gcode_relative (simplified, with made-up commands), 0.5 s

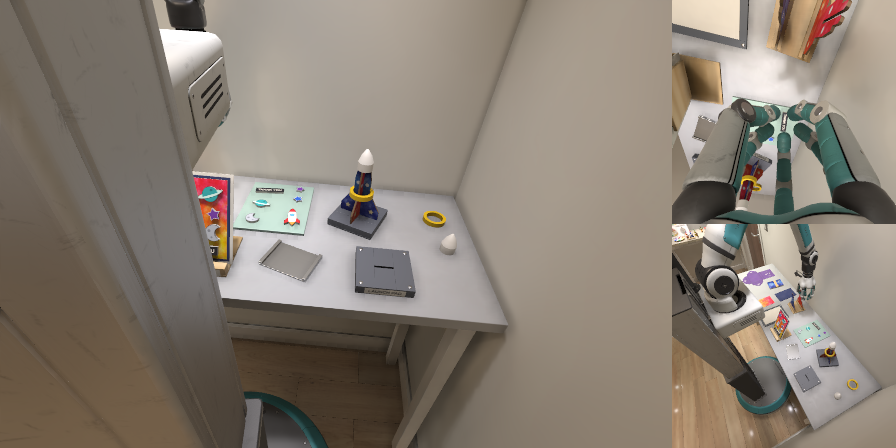R 520 32 1054, 0 -1 -100, 65 -76 0, 25, tips 0 -21 147, 19 -6 147, 12 16 147, -12 17 147, -20 -7 147. Base. Camera -218 -194 1333, 78 -10 -61, -7 -99 7

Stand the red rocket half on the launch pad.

G91 G1 X39.5 Y89.3 Z-11.8 A0.0 B-0.1 C27.5 S25.5
